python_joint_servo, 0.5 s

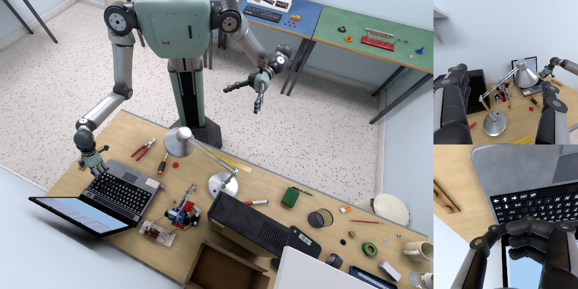R joints 15 14 23 86 -37 -84 -43, 581 -476 98, 29 -19 -94, 56 83 0, 0, tips 0 -1 144, 23 11 108, 0 12 109, -23 11 108. L joints -6 38 39 136 -63 12 152, 482 247 494, 67 -73 -7, -74 -66 -13, 126, tips 0 76 145, 23 -74 147, 0 -74 147, -23 -74 147. Torso joints 822. Base. Camera 997 87 1073, -48 7 -88, 9 100 3
right.servo_j([0.259, 0.243, 0.406, 1.507, -0.651, -1.471, -0.755])
right.gripper.move(0.000)
right.move_thumb(0.000, -0.001, 0.144)
right.move_index(0.023, 0.011, 0.108)
right.move_middle(0.000, 0.012, 0.109)
right.move_ring(-0.023, 0.011, 0.108)
left.servo_j([-0.101, 0.666, 0.680, 2.366, -1.107, 0.201, 2.648])
left.gripper.move(0.126)
left.move_thumb(0.000, 0.076, 0.145)
left.move_index(0.023, -0.074, 0.147)
left.move_middle(0.000, -0.074, 0.147)
left.move_ring(-0.023, -0.074, 0.147)
torso.move(0.822)
base.move(0.000, 0.000, 0.000)

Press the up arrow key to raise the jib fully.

right.servo_j([0.219, 0.306, 0.303, 1.413, -0.578, -1.333, -0.721])
right.move_thumb(0.000, 0.000, 0.145)
